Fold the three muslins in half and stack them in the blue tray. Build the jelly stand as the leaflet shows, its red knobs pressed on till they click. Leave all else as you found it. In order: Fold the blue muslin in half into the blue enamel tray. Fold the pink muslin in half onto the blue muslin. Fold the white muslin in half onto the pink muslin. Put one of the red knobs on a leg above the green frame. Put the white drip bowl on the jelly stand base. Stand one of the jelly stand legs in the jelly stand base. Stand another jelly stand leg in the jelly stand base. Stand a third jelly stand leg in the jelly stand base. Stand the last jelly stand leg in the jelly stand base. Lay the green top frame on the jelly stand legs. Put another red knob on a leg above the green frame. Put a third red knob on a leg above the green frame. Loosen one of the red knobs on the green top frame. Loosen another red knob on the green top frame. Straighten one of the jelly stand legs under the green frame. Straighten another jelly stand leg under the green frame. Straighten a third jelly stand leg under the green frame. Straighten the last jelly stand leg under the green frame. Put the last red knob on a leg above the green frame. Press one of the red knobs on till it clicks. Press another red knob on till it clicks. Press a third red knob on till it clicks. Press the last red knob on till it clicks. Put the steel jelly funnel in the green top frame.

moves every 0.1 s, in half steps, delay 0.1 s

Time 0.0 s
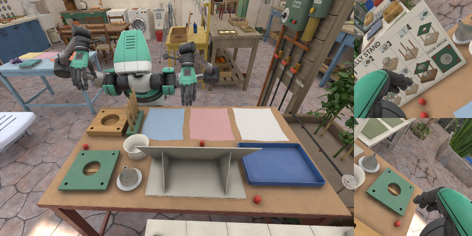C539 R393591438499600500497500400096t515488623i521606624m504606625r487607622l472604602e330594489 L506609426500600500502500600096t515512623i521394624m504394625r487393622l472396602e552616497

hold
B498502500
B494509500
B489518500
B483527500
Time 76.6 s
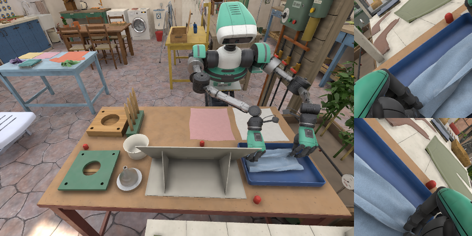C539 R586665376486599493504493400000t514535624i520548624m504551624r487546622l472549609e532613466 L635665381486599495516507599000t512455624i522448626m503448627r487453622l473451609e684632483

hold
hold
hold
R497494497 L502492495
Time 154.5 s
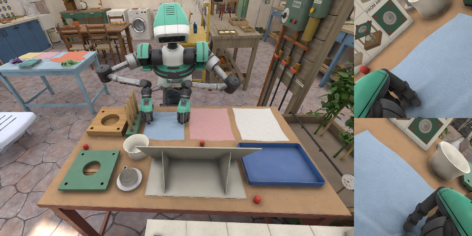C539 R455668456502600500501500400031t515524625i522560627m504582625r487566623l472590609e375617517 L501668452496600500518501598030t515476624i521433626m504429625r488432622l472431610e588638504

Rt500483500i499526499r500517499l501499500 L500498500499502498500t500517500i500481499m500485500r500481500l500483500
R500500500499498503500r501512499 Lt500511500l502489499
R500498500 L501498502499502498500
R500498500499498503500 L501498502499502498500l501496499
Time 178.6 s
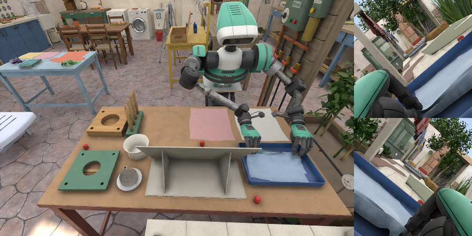C539 R590663384503584446506446416000t515533624i519546624m505545624r488547621l473580609e515603462 L638663381489584447519555582000t511457624i521448626m504437624r488449622l472446609e693645499

hold
hold
R501502502 L501504502
R501506504e504496500 L500508504
R500510506e506494500 L500510506
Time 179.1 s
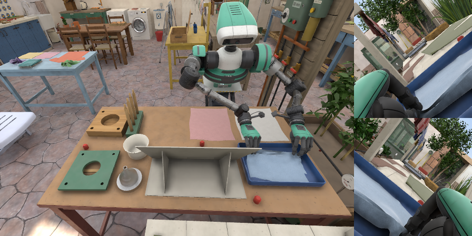C539 R591664384503584446506446416000t515533624i519546624m505545624r488547621l473580609e515603462 L637664382489584447519554582000t511457624i521448626m504437624r488449622l472446609e693645499

R500508506e506492500 L500508504
hold
hold
hold
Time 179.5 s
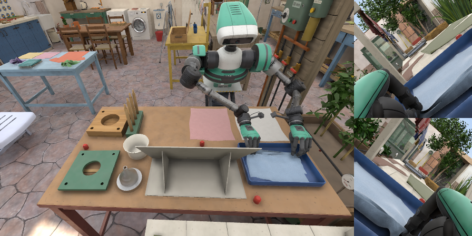C539 R591665385503584446506446416000t515533624i519546624m505545624r488547621l473580609e516602462 L637665382489584447519555582000t511457624i521448626m504437624r488449622l472446609e693645500

hold
Rm500498499l500499500
Rt501508497i501499499m500504500r499505501l500497500 Lt505491496i500507497m500499500r500496500l500496500
Rt500501499i502511501m499514501r499512501l500493500 Lt504505499i500495499m500498500r500491500l500493500
Rt500495501i501519502m500520502r500517501l500491500 Lt504514500i500485500m500497501r500489500l499488500
Rt499493501i501520501m500516500r501511499l500493500 Lt504516500i499483500m500497501r500491499l500490500
Ri500512500m500509500r500506499 Li500488500r500492500l500492500
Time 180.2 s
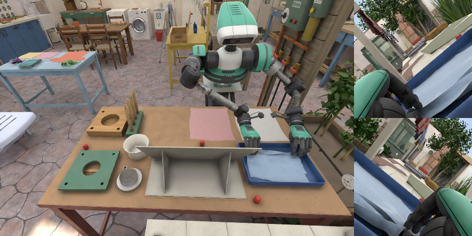C539 R591665385503584446506446416014t515531624i521559626m504561626r487560622l473571609e516602462 L637665382489584447519555582013t515465624i521440626m504435625r488439622l472437609e693645500

Rr500505500 Lt500505500i500497499r500495500l501496500
Rt500499500r500504500
Li500501500
hold
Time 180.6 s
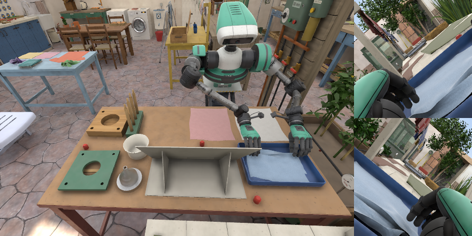C539 R591665385503584446506446416024t515527624i521567625m504566625r488567621l473569609e516602462 L637665382489584447519555582025t515473624i521433625m504434625r488433622l473431609e693645500

hold
R500492504 L500492504
R500484506 L499484509
R500472511503500501500 L501472513504500499500
R501464515506500500500 L499464515506500500500
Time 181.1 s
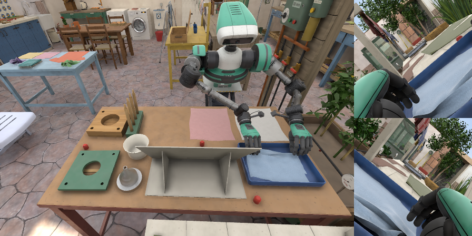C539 R590662386503584446506446416024t515527624i521567625m504566625r488567621l473569609e515600462 L637663384489584447519554582025t515473624i521433626m504434625r488433622l473431609e694644500

R501454519511500500500 L500454517510500498500
R499450520513500501500 L499450520514500497500e519460488
R500448522516500502500 L500448522518500495500e516460485
R502450523518500502500 L500450523518500495500
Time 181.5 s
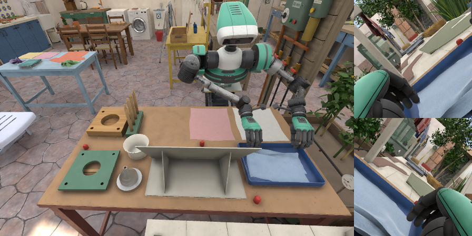C539 R591653390502589454506454412024t515527624i521567625m504566625r488567621l473569609e512593464 L637653388491589455520546586025t515473624i521434626m504434625r488433622l473431609e697637498

R502452523520500501500 L500452523518500497500
R500454523520500501500 L500454523520500497500
R500456523520500501500 L500456523520500497500
R500458523520500501500 L498458522519500495500
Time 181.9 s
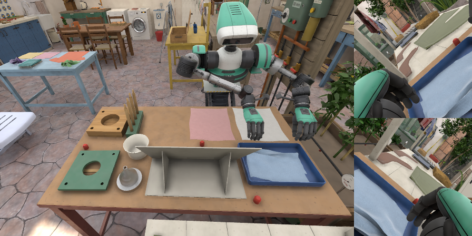C539 R591644396501594466507466406024t515527624i521567625m504566625r488567621l473569609e510587466 L638644393493594467521534592025t515473624i521434626m504434625r488433622l473431609e698632495

R502462521518500502500 L500464522518500495500
R500468517515500501500 L499470520516500496500
R501476513513500501500 L499478515512500498500
R500484511509500501500 L500484511510500498500
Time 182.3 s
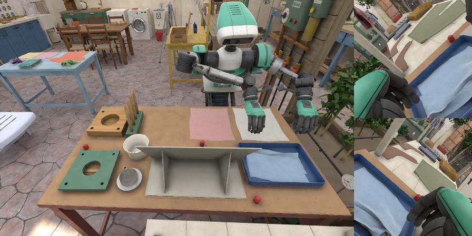C539 R591638400501597477507477403024t515527624i521567625m504566625r488567621l473569609e510583467 L638638398496597477522523595025t515473624i521434626m504434625r488433622l473431609e697629492

R500492506504500500500
R499498503 L501496502
hold
hold
hold
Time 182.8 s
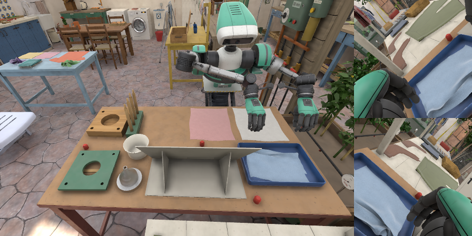C539 R591637401501598479507479402024t515527624i521567625m504566625r488567621l473569609e510582467 L638637398496598480522520595025t515473624i521434626m504434625r488433622l473431609e697628491

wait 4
R500504494t500494500i500506500m500506500r500506500l500506500 L500504494t500506500i500494500m500494500r500494500l500494500
R499510487503500501500t500493500m500507500r500507500l500507500 L499510485502500499500i500493500m500493500r500493500l500493500
R498520479504500500500i500505500 L497520475504500499500
R498526473506500500500l500502500 L496526467506500498500t500502500
R499534468508500499500 L496532463507500497500
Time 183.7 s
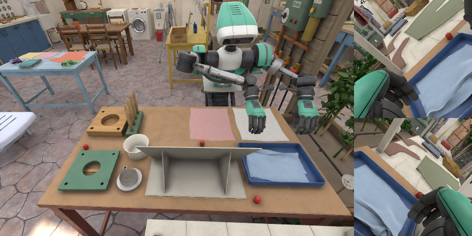C539 R591640398500598481507481402037t515521624i521573625m504573625r488573621l473576609e511585466 L637640395497598482522518596037t515479624i521427626m504427625r488426622l473425609e694630488

R500538466509500501500 L498538462508500499500
R499542468509500501500 L499544464508500499500
R500544472509500501500 L498544467508500499500
R499546475509500501500 L497546471509500496500
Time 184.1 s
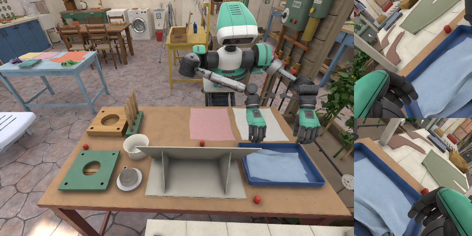C539 R591647392500599487507487401037t515521624i521573625m504573625r488574621l473576609e514589464 L637647388498599487522513597038t515479624i521427626m504427625r488426622l473424609e690631484

R500548477509500501500 L500548477509500496500
R498552479509500501500 L501550480509500496500
R501552485509500501500 L499552485508500499500
R499548492 L499548492e492506497
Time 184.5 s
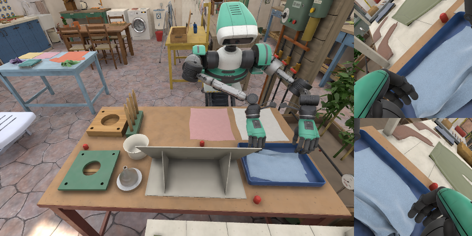C539 R590658387499600495507495400038t515521624i521573625m504573625r488574621l473576609e520596462 L637658383500600495523505597038t515479624i521427626m504427625r488426622l473424609e684634480

R499542498 L499544498502500499500
R500532500 L503532501
R501522502 L501524502
R500512500
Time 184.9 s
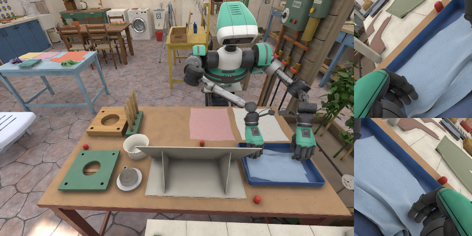C539 R591666386499600497507497400038t515521624i521573625m504573625r488574621l473576609e521600461 L637667382500600497523503597038t515479624i521427626m504427625r488426622l473424609e683635480

hold
hold
hold
R501500502t500505500i500495500m500495500r500495500l500495500 L500502500t500495500i500505500m500505500r500505500l500504500
R500502500 L500504500
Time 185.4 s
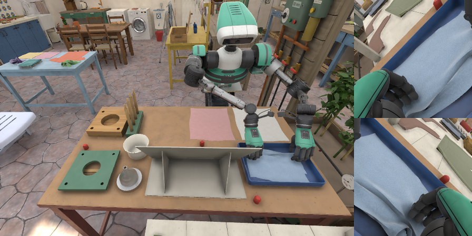C539 R590668386499600496507496400038t515521624i521573625m504573625r488574621l473576609e521600461 L637667382500600497523503597038t515479624i521427626m504427625r488426622l473424609e684636480

Rt500505500i500495500m500495500r500495500l500496500 Lt500495500i500506500m500505500r500505500l500504500
Rt500504500i500495500m500495500r500495500l500495500 Lt500496500i500506500m500505500r500505500l500504500
Ri500495500m500495500r500495500l500495500 Lt500497500i500506500m500505500r500505500l500505500
Rt500503500i500495500m500495500r500495500l500495500 Lt500497500i500506500m500505500r500505500l500505500
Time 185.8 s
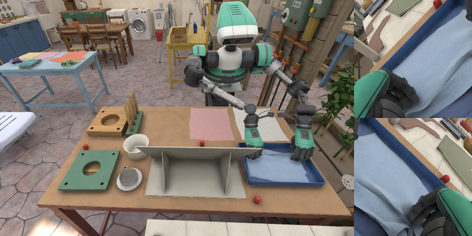C539 R591668386499600496507496400024t515527624i521566625m504566625r488566621l472569609e521600461 L637668382500600497523503597024t515473624i521435626m504434625r488433622l472430609e683636480

Rt500504500i500495500m500495500r500495500l500495500 Lt500496500i500506500m500505500r500505500l500505500
Ri500495500m500495500r500495500l500494500 Lt500496500i500506500m500505500r500505500l500506500
Rt500504500i500495500m500495500r500495500l500494500 Lt500496500i500506500m500505500r500505500l500506500
Rt500504500i500494500m500495500r500495500l500494500 Lt500496500i500506500m500506500r500505500l500506500
